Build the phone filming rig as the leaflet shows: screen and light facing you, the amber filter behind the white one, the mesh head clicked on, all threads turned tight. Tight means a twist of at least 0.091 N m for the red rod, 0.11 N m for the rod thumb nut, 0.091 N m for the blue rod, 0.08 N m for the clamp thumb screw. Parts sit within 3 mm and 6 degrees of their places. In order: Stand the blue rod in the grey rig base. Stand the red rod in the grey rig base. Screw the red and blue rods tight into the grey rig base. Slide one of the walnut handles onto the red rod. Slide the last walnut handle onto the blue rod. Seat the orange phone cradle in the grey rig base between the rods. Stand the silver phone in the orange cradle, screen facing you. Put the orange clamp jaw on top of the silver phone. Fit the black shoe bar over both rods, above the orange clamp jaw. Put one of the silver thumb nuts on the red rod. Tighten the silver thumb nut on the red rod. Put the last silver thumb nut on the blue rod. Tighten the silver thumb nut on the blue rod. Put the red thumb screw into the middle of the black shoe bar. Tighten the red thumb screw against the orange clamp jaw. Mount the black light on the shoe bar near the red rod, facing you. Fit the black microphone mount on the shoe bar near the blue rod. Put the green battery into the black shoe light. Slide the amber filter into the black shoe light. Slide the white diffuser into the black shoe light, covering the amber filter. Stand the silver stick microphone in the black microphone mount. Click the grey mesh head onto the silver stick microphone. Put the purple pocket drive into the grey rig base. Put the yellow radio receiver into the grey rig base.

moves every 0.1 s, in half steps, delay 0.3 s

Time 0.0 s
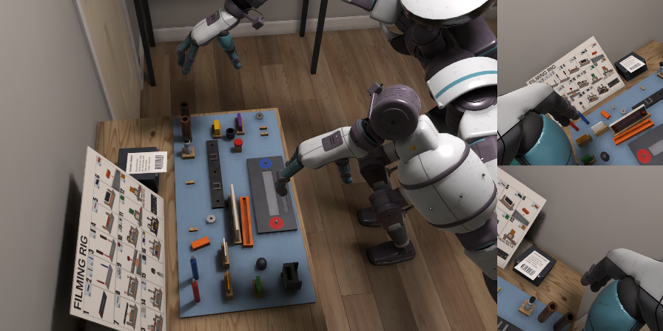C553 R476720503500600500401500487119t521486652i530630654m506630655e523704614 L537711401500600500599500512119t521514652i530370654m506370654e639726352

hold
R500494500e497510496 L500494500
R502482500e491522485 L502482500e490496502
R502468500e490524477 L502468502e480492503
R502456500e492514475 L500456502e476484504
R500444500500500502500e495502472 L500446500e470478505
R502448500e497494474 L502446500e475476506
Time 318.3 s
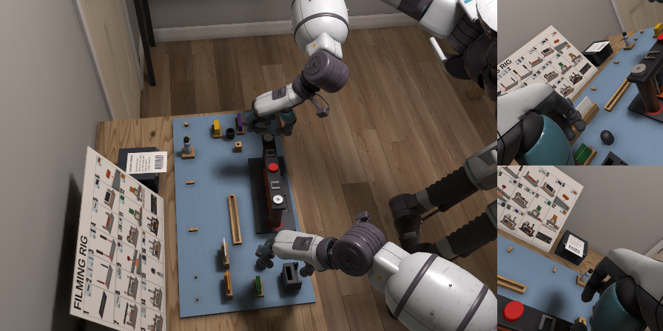C553 R514749469493600501400493502019t524531633i526586636m509554593e555676582 L525761376492600504595509471061t521484653i533400655m509405655e643701293

R485498574495440505500 L504510501498480498500t500501500
R487498563494446503500 Lt500497499i500504499m500503499
R488500557494450503500 Lt500498500i500501500m500501500
R485498553492456503500
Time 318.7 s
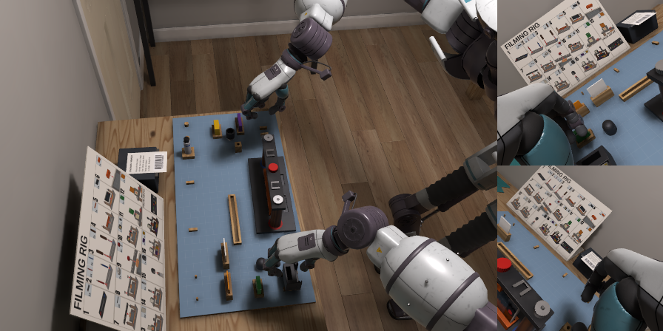C553 R511748485490599496412489455019t524531633i526586636m509554593e578682608 L527767378495600500599505509044t521474654i533409655m509410655e636705294

R487500553494460501500 Li500499500m500499500
R487500551496460501500
R487500551496458501500
R487500551494456499500e510534508 Le498500500
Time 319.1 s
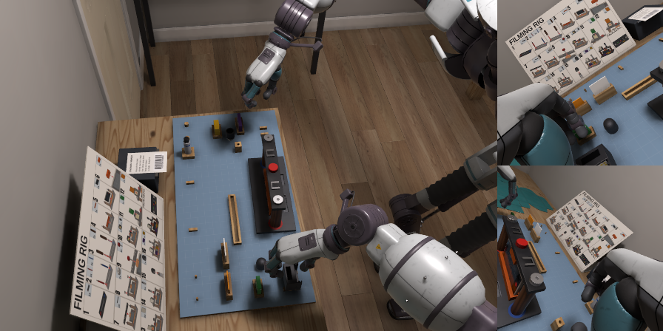C553 R509748497489599489434485426019t524531633i526586636m509554593e593686619 L527768378495600500599505511041t521473653i533411655m509412655e635705295

R487500551496456499500e502542502
R487500551496458499500e493536497 Le500504500
R490498544496462499500
R494502525498476498500
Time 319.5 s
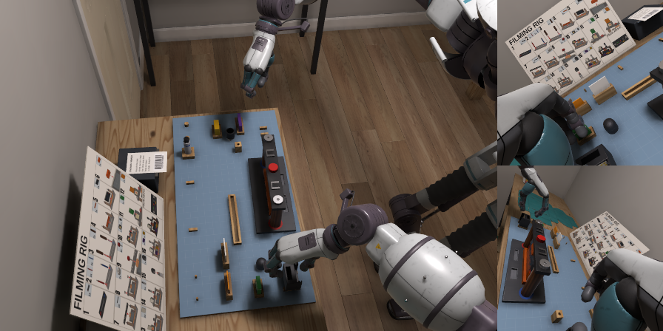C553 R507748508492598484460482410019t524531633i526586636m509554593e598691622 L527768378495600500599505511042t521473653i533411654m509411654e635705295

hold
hold
hold
L500522502t500498500i500501500m500501500
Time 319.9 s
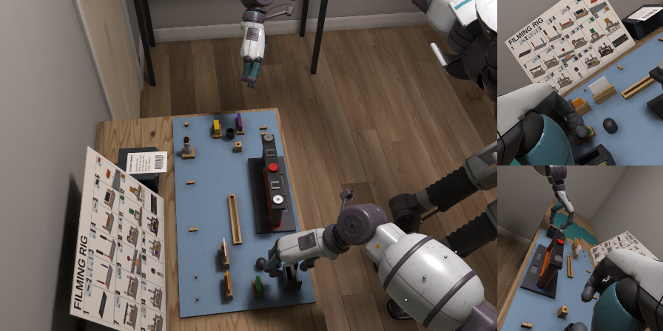C553 R505747516496598479484479404019t524531633i526586636m509554593e597696621 L527768378495600500599505511042t521473653i533411654m509411654e635706295

L500542502t500496499
L502550500t500493499i500503500m500503500
L500542498t500499500i501500500m500499500
L502528500t500502500i500501500m500501500
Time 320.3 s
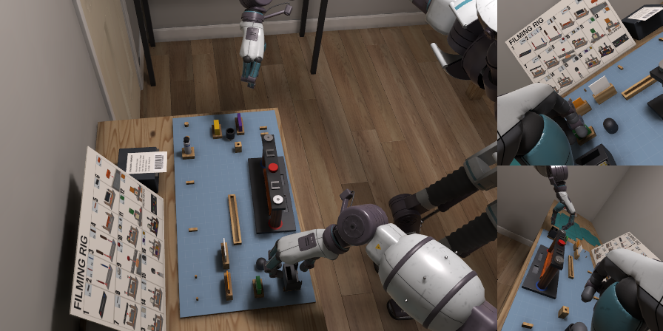C553 R505747516496598479484479404019t524531633i526586636m509554593e596696621 L527769378495600500599505511041t521473653i533411654m509411654e635706295

hold
Lt500502500m500501500
Lt500499500i500501500m500501500
Lt500496500i500504500m500504500
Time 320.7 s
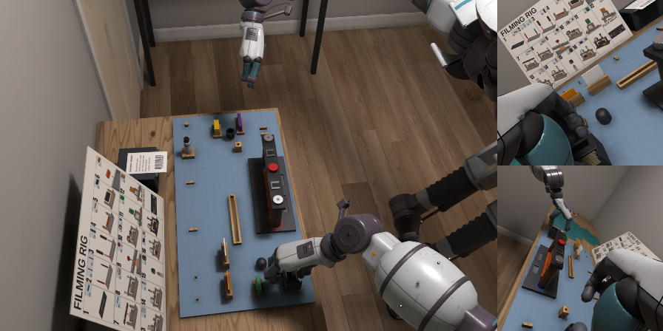C553 R505747516496598480484479404019t524531633i526586636m509554593e596696621 L528778378495600500599505511037t521470653i534413655m509412654e635709295

Li500504500
Lt500496500i500505500m500504500
Lt500497500i500505500m500504500
Lt500497500i500505500m500504500
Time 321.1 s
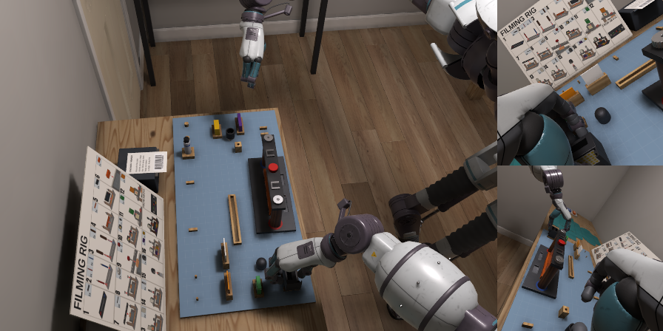C553 R505747516496598480484479404019t524531633i526586636m509554593e596696621 L528778378495600500599505511033t521469653i533416655m509415654e635709295

Lt500497500i500505500m500504500
Lt500497500i500502500m500504500
Lt500501500m500499500
Lt500494499i500503499m500502499
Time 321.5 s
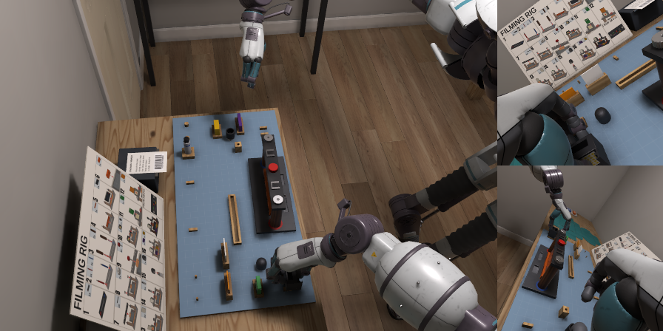C553 R505747516496598480484479404019t524531633i526586636m509554593e596696621 L528778378495600500599505511025t522466653i534421655m509420654e635709295

Lt501488497i499506498m500505498
Lt501483495i499508497m500507497
hold
Li499509498m499508497
Lt502485496
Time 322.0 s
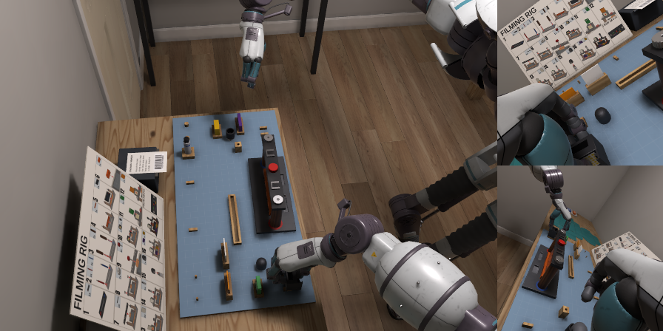C553 R505747516496598480484479404019t524531633i526586636m509554593e596696621 L528778378495600500599505511022t521464653i534423654m509421654e635709295

hold
hold
L500490500
L500482500
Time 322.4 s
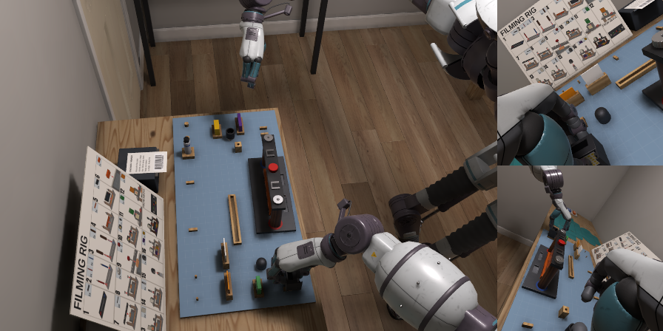C553 R505747516496598480484479404019t524531633i526586636m509554593e596696621 L528778378495600500599505511021t521464653i534423655m509422654e635709295

L500476500
L499470506
L497452531e473484507
L495436562e444480516
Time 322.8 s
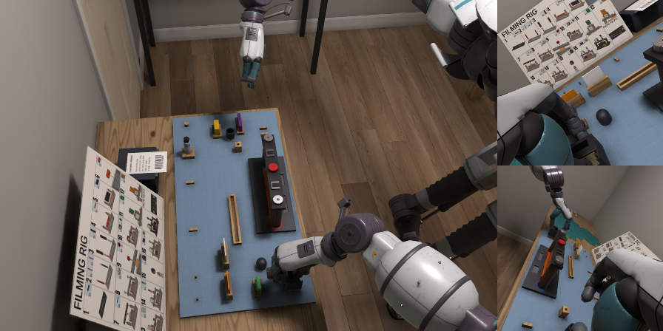C553 R505747516496598480484479404019t524531633i526586636m509554593e596696621 L528776378495600500599505511021t522464653i534423655m509422654e635709295

L494424582
L494420590498502498500
L494418592
L494418590e408472541
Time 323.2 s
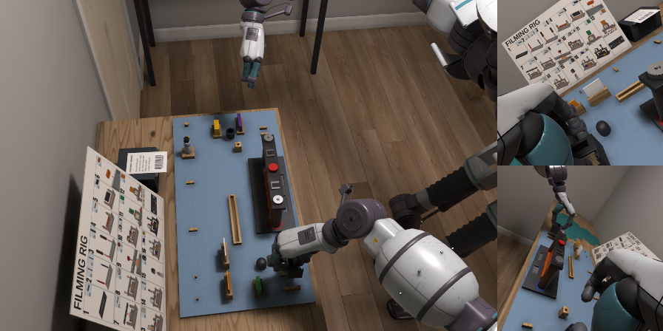C553 R505747516496598480484479403019t524531633i526586636m509554593e596696621 L527767384495600500599505511021t522464653i534423655m509422654e630706296

L494424594500502500500e407468547
L493434601e401470558
L495464609500502498500e394482569
L493490609e399492573
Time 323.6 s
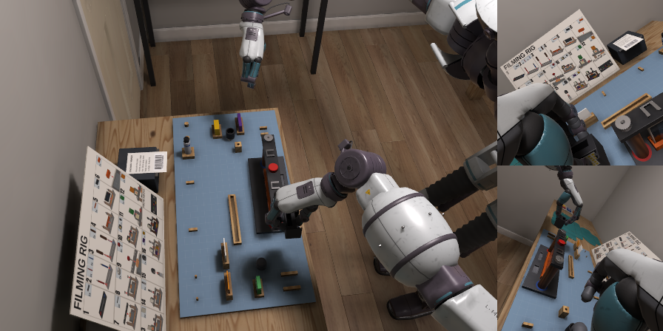C553 R505747516497598480484479403019t524531633i526586636m509554593e596695621 L526750403495600499599505511021t522464653i534423655m509422654e612702303

L495518586500502500500e424508562
L496528556e454514539
L500524524
Lm500506498
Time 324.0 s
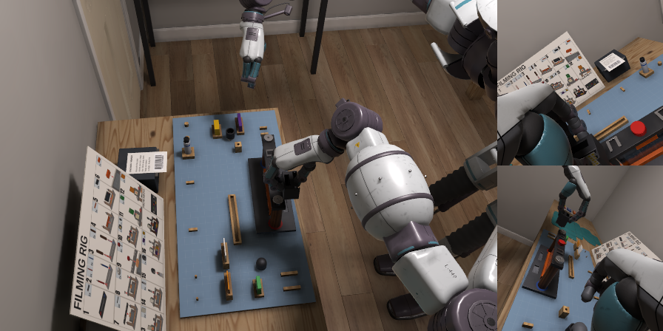C553 R505748516497598480484479403019t524531633i526586636m509554593e596695621 L525741425495600499599505509021t522464653i534423655m509422654e591698317

hold
hold
hold
L500504500502498502500
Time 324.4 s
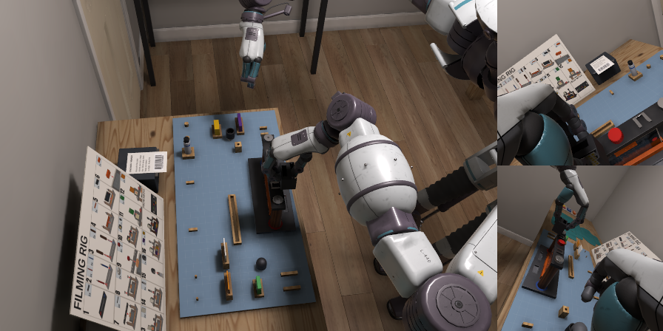C553 R505747516496598480484479404019t524531633i526586636m509554593e596696621 L525745432495600499599505509021t522464653i534423655m509422654e584700323

L500508498502494502500
L500510498502494502500
L500510500
L500512500
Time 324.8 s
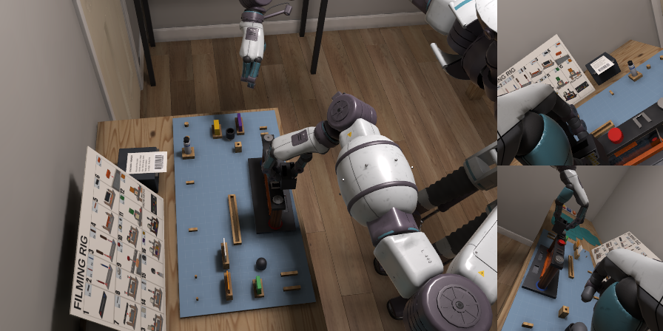C553 R505747516496598479484479404019t524531633i526586636m509554593e596696621 L525745433495600500599505509021t522464653i534423655m509422654e585700322

L500510500
L500500500
hold
hold
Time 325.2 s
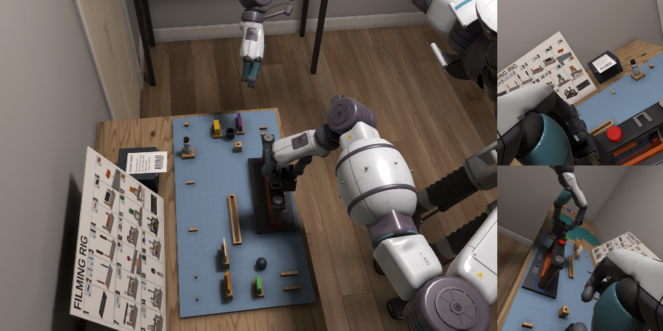C553 R505747516496598480484479404019t524531633i526586636m509554593e596696621 L525748432494600501599506512021t522464653i534423655m509422654e585702322

hold
L500500500
hold
hold
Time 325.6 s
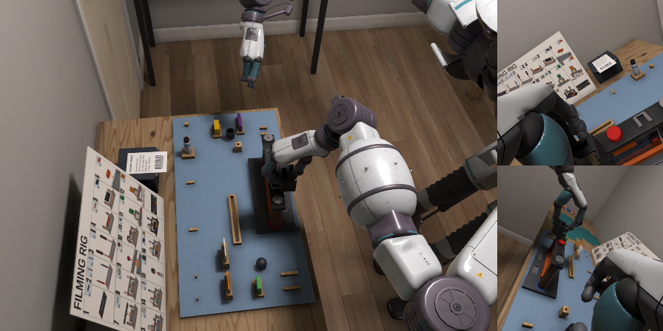C553 R505747516496598480484479404019t524531633i526586636m509554593e596696621 L525748432494600501599506512021t522464653i534423655m509422654e585702322

L496500499
L492500499
L489500498
L489500498500500502500
L489500498
L488500500
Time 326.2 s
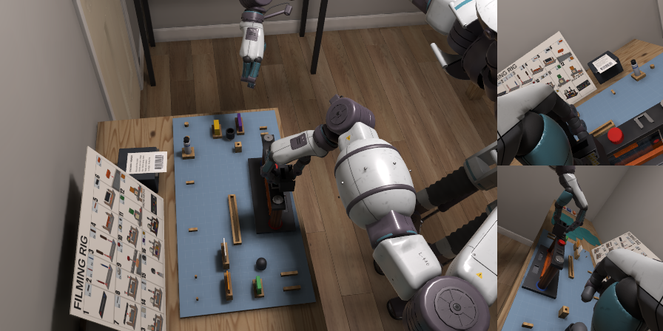C553 R505747516496598480484479404019t524531633i526586636m509554593e596696621 L524748432494600501599506512021t522464653i534423655m509422654e584702323

L488500500
L487500498498500502500
L489500498
L490500500500500502500
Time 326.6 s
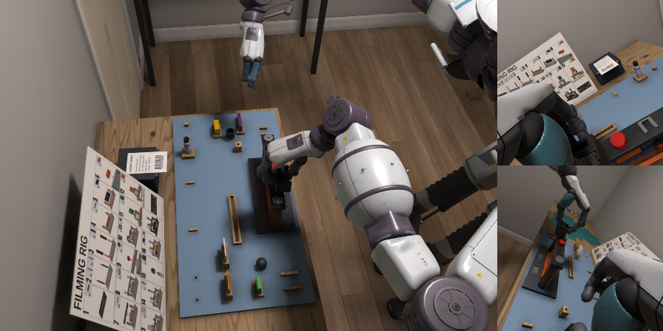C553 R505747516496598480484479404019t524531633i526586636m509554593e596696621 L521748432493600501599507512021t522464653i534423655m509422654e584703323

hold
hold
L498500498
Rt500499503i499502504m500500502
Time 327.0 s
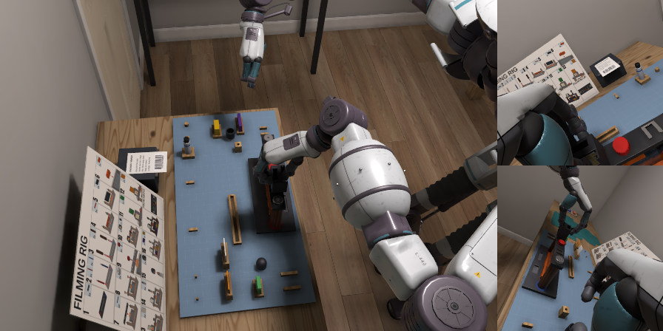C553 R505747516496598480484479404019t524531633i526586636m509554593e596696621 L519748432492600500599508512021t522464653i534423655m509422654e584703323

Rt500491512i500513514m499502519
Rt500475519i503529518m498519543
Rt501463515i504537512m499558555
Rt500469507i506527504m501570540
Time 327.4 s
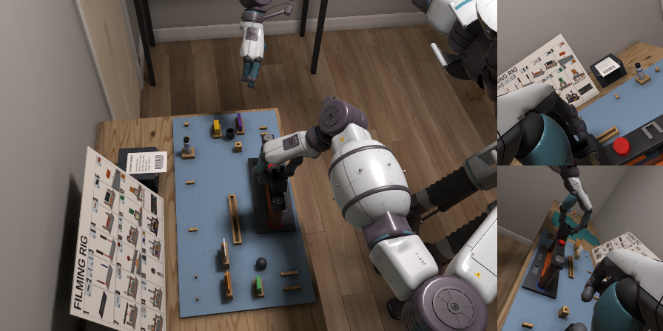C553 R505747516496598480484479404021t524530635i525588639m509554595e596696621 L519748432492600500599508512021t522464653i534423655m509422654e584703323

Rt498481500i506512499m502547516
Rt497493499i505503499m502524501
Rt497496499m501510500
hold
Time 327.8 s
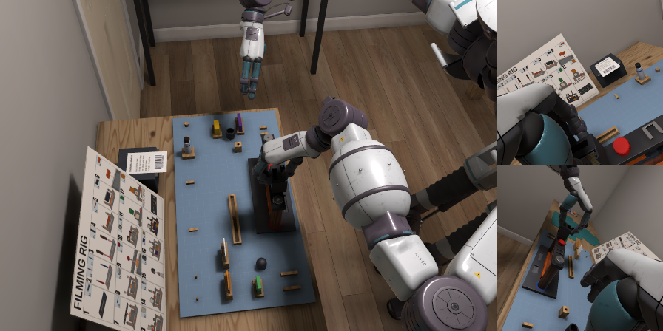C553 R505747516496598480484479404110t525492653i530628654m508615655e596696621 L519748432492600500599508512021t522464653i534423655m509422654e584703323

Rm500503500
Rt500505501i500503499 Lt502486497
R490516490502490500500t500508501i500500499m500496499 Lt501494499i499504499m500503499
R475536474506474499500t500511501i500496499m500493500 Lt500500499i500499500m500499500
R460558456510460498500t500510500i500494499m500490500 Lt500500499
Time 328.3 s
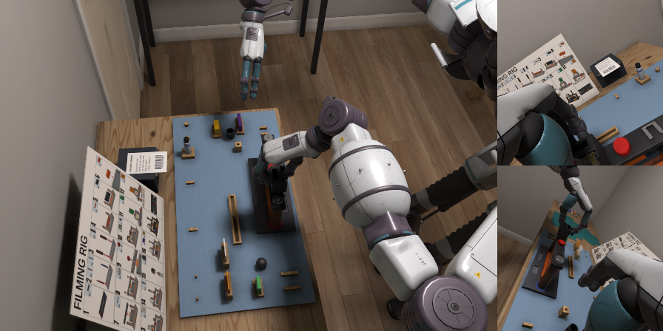C553 R505747516496598480484479404119t521486652i533624655m509630655e596696621 L519748432492600500599508512021t522464653i534423655m509422654e584703323

R450570446514450500500t500511500i500494498m500489500 Lt500500499i500499500m500499500
R449576444514446502500t500511500i500494499m500489500e381516403 Lt500501500i500499500m500499500
R452574446515446503500t500511500i500492500m500489500e393514401 L500498500t500502501i500498500m500498500
R459562452513454504500t500511500i500491500m500489500e413514410 L502476500t500503501i500496500m500496500
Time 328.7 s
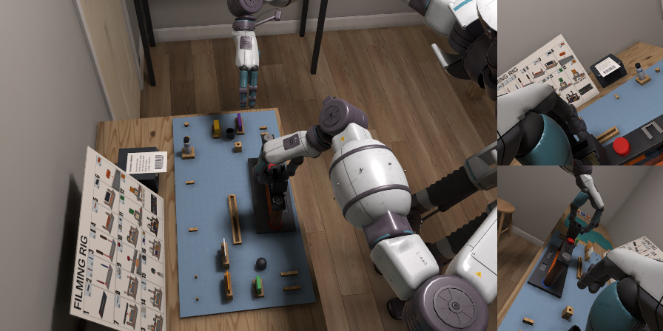C553 R501754512500598483500483402103t522498653i533619656m509623654e585698614 L519747432492600500599508512024t522466652i534422655m509421654e584703323

R469550463511466504500t500511500i500490500m500489500e434516426 L502448498500502500500t500503500i500497500e502470498
R480526479507480503500t500511500i500489500m500489500e463506454 L499438474500518502500t500501500e537464467
R495510493502492502500t500509500i501489500m500489500 L502456441501540504500i500498500e589482427
Rt500507500i501489500m500490500 L502484410501556504500t500499500i500498500e627506404
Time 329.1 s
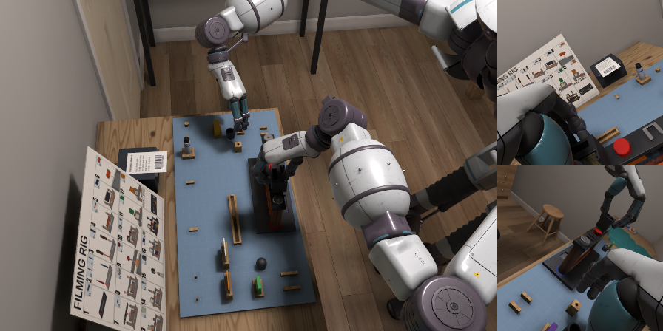C553 R491769501503600492537491408077t521511653i533609655m509609654e563702594 L519746432492600500599508512029t521468653i534420655m509418654e584703323

Rt500501500i500499500m500499500 L502504394501566506500m500499500e648514405
Rt500497500i500499500m500499500 L500516396503564506500e642504420
R498502500t500499500i500497500m500498500 L498518407505558505500e620498442
Rt500502500i500498500m500498500 L498518417505554505500e595504461
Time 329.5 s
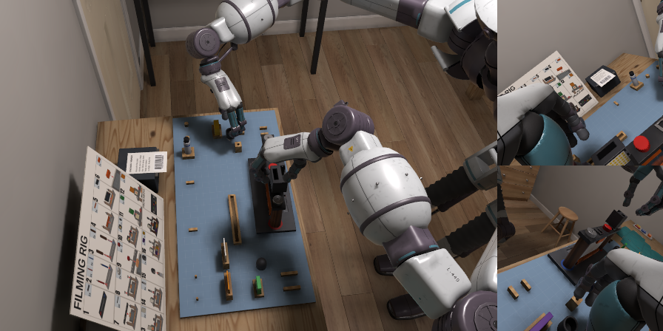C553 R488773499503600495546494411052t521523653i534595655m509595654e558703589 L519737422490600501599510487032t521469653i534417655m509416654e599698311

Rt501511499i499495500m500495499 L496516421505550505500
Rt500502500i500498500m500499500 L498516421505548503500
Rt500505499i500496499m500497499 L498516421504548501500
Rt499497501i500501500m500501501 L496516421504548501500e523532494
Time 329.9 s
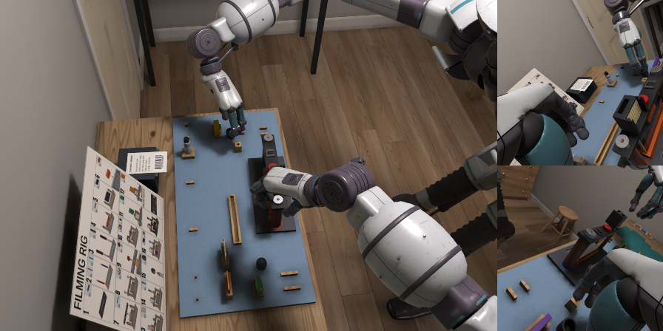C553 R488773498503600495546494411050t521522653i534593655m509593654e558703589 L518740402488599507584514447032t521469653i534416655m509416654e623699298

Ri500501500 L496518421504550501500e506550501
L497518425504548501500e495550505
Rt500499500 L496516434504542501500e489534506
L498510456504528499500e487520506
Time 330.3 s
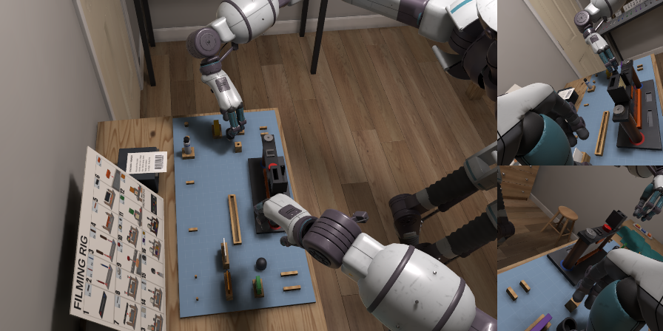C553 R488773498502600495546494411042t522528653i534589654m509590654e558702589 L518743386489598513560517422032t521469653i534416655m509416654e632703295

L499506482502514498500
hold
hold
hold
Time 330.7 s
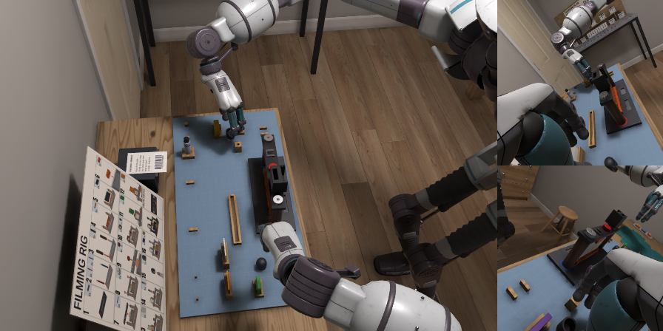C553 R488773498503600495545494411046t521525654i534591654m509592655e558703589 L517746373492598520535521409032t521469653i534416655m509416654e631710296

hold
R500520500t500502500i500498500m500498500
R500540500t500504499i500499500m500498499
R498550502t500502500
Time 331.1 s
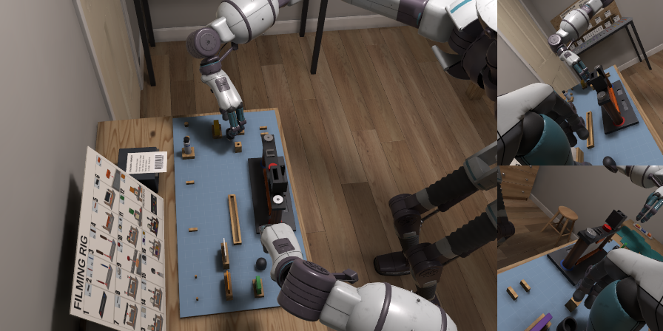C553 R488773498503600495545494411046t521525653i534591654m509592655e558703589 L517746373493598520533521408032t521469653i534416655m509416654e630711297

R498542500i500499500m500499500 L500500500
R500526500t500499500
hold
hold
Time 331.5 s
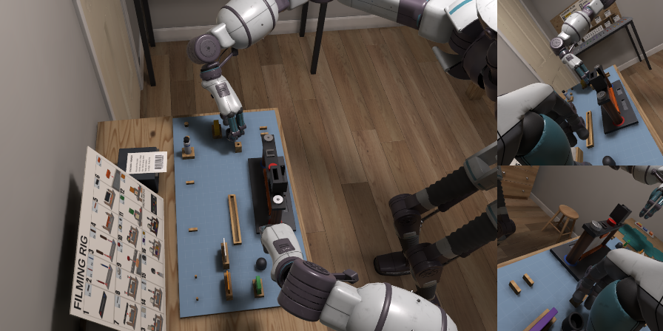C553 R488779498503600495545494411042t521528653i534590654m509590654e558706588 L517746373493598520533521408032t521469653i534416655m509416654e630711297

Rt500502500i500499500m500498500
Rt500505500i500496500m500495500
Ri500496500
Rt500504500i500496500m500495500
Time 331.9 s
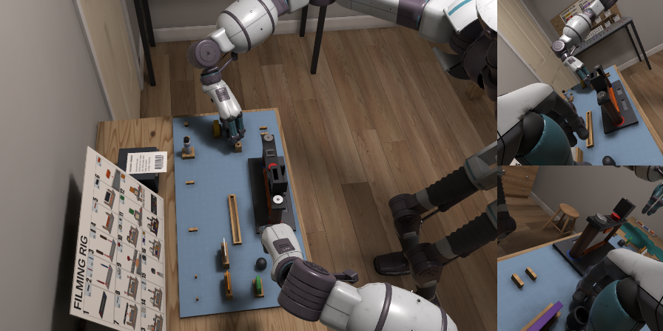C553 R488783498503600495545494411042t521527653i533589654m509589654e557708588 L517746373493598520533521408032t521469653i534416655m509416654e630711297

Rt500504500i500496500m500495500
Ri500496500m500495500
Rt500504500i500496500m500495500
Rt500504500i500496500m500495500
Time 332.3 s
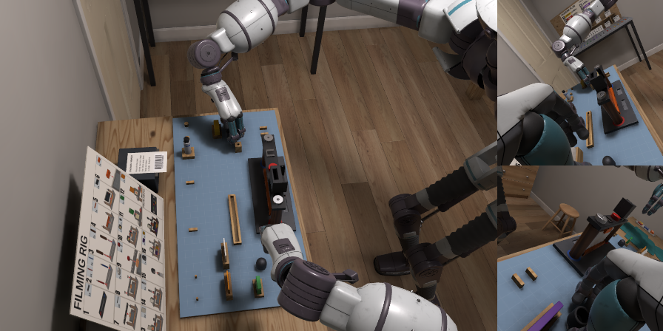C553 R488783498503600495545494411032t521532653i533585654m509584655e558708588 L517746373493598520533521408032t521469653i534416655m509416654e630711297

Rt500504500i500496500m500495500
Rt500499500i500495500m501500500
Ri500495500
Ri500495500
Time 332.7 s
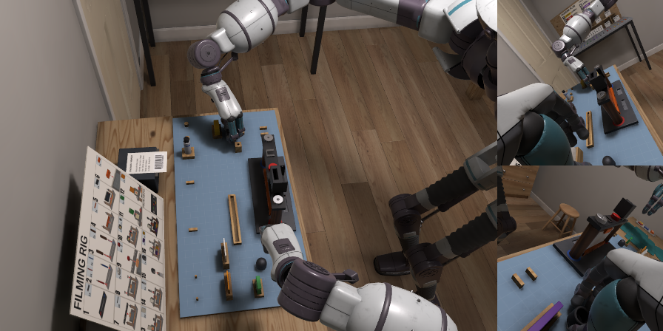C553 R488783498503600495545494411023t522536653i533580654m509578655e558708588 L517746373493598520533521408032t521469653i534416655m509416654e630711297

Rt500508498i500499499m499495498
Rt501514497i499498499m499493498
Rt501510498i499500499m499495499
Rt501510498i499497499
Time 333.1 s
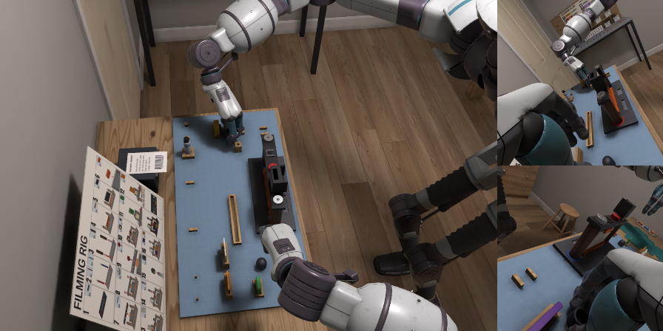C553 R488783498503600495545494411022t521534653i534575655m510578655e558708588 L517746373493598520533521408032t521469653i534416655m509416654e630711297

Rt501510498i499495499m500494498
Rt500511497i499494498
Rm500493497
hold
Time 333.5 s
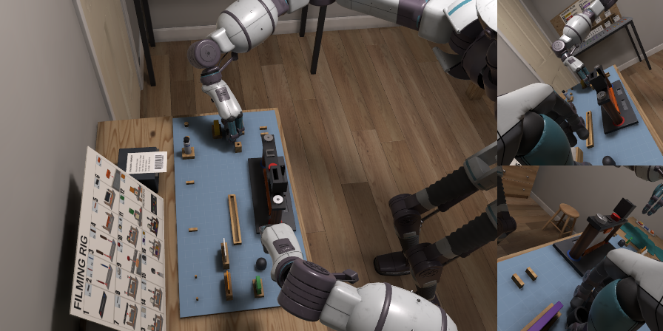C553 R488783498503600495545494411019t522537653i533577654m509577655e558708588 L517746373493598520533521408032t521469653i534416655m509416654e630711297

hold
R500492500
R500482500e498484500
R500474500
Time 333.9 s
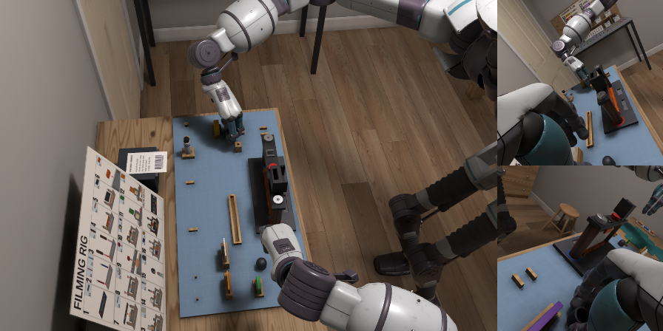C553 R488783498503600495545494411019t522537653i533576654m509576655e558708588 L517746373493598520533521408032t521469653i534416655m509416654e630711297

R503470495
R521452478500510500500
R537432459500520500500
R551418444500528500500t500513497e521458529
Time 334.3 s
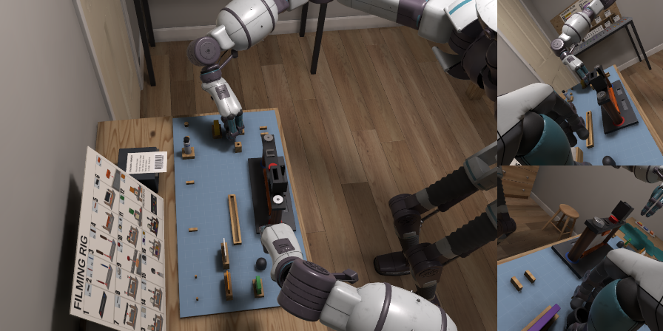C553 R488779498503600495545494411019t522537653i533575654m509576654e558705588 L517746373493598520533521408032t521469653i534416655m509416654e630711297

R556412437500530500500t500514496m500493497e523452528
R560414435500532500500t501516496i499494498m500492497e523454526
R561420432498532500500e520454521
R565426430498534500500e517454515
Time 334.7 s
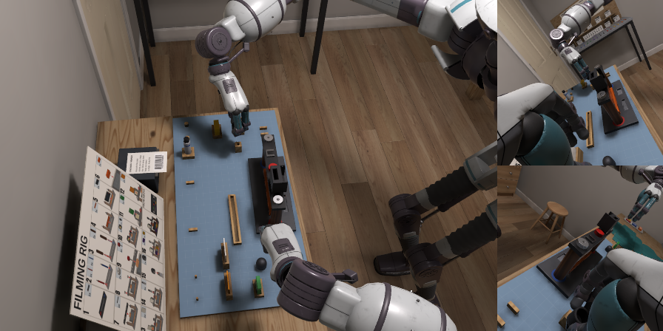C553 R495767491502600495534495406019t522537653i533575654m509576654e561699592 L517746373493598520533521408032t521469653i534416655m509416654e630711297

R568434425498536498500e512452508
R573460420498538498500e504456499
R573488420498538500500e499460492
R556516437498528500500e491474485
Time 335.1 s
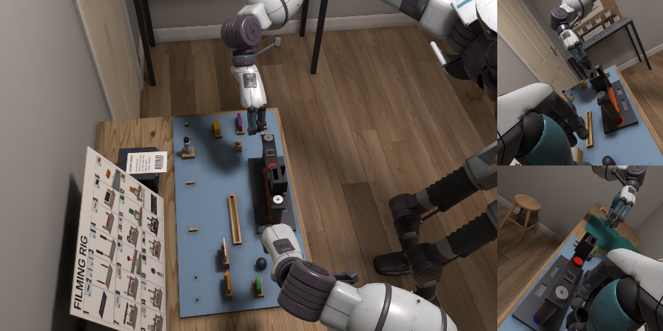C553 R508750477500600496511496401018t522537653i533576654m509576655e565689596 L517746373493598520533521408032t521469653i534416655m509416654e630711297

R536536461498518500500e492494491
R513528483e495498493
hold
R498498500498500500500
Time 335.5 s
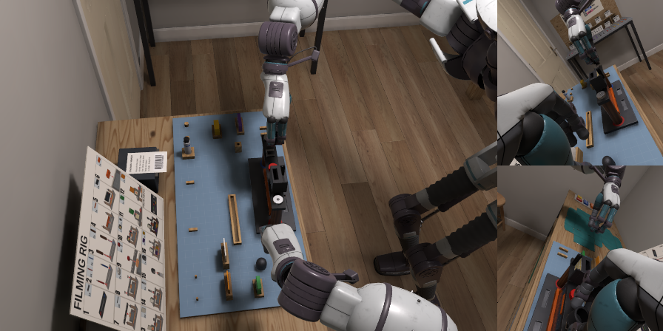C553 R522746461499600496485496401018t522537653i533576654m509576655e564681595 L517746373493598520533521408032t521469653i534416655m509416654e630711297

R502502500
hold
hold
R500506500501500504500
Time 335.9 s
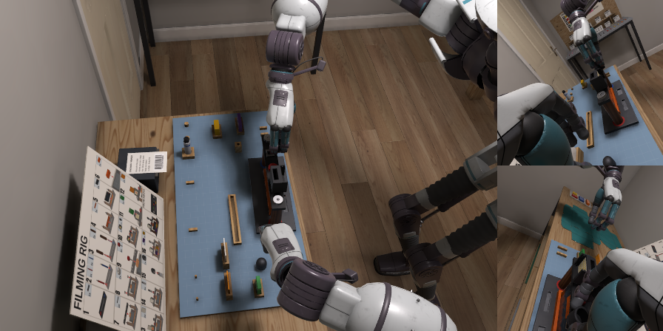C553 R523749459499600495482495402018t522537653i533576654m509576655e563680594 L517746373493598520533521408032t521469653i534416655m509416654e630711297

R500510500501500506500
R500510500
R500510500
R500512500
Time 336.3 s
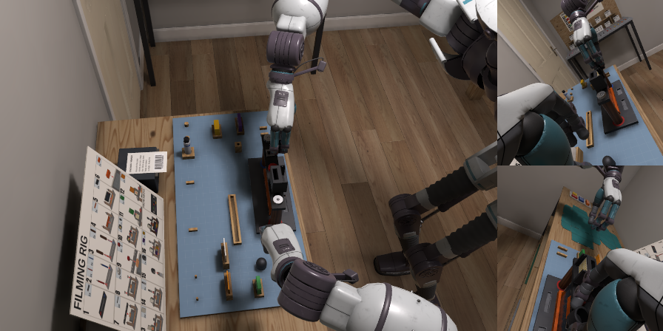C553 R524750459498600495482495402018t522537653i533576654m509576655e563680594 L517746373493598520533521408032t521469653i534416655m509416654e630711297

R500512500
R500508500
R500500500
hold
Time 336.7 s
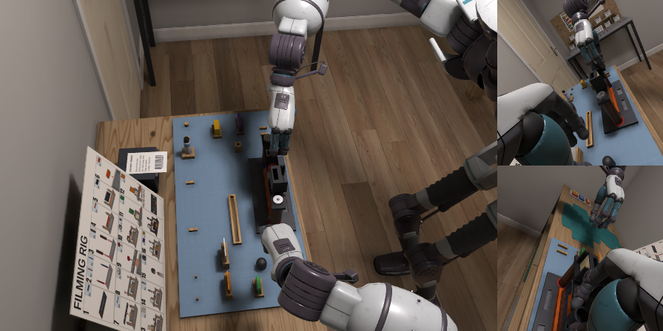C553 R524752459497600495482495402018t522537653i533576654m509576655e563681594 L517746373493598520533521408032t521469653i534416655m509416654e630711297

hold
hold
hold
hold
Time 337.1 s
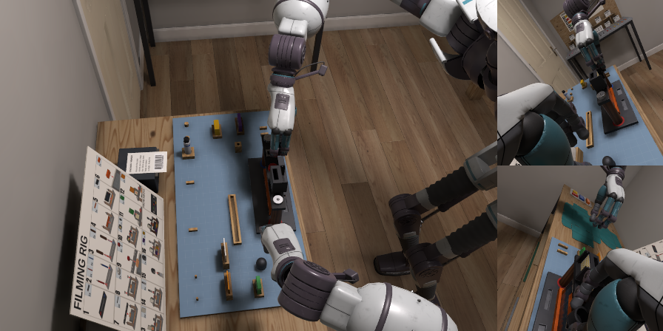C553 R524752459496600495482495402018t522537653i533576654m509576655e563681594 L517746373493598520533521408032t521469653i534416655m509416654e630711297

hold
R496500501
R490500500
R488500500500500502500t500516495m499491496
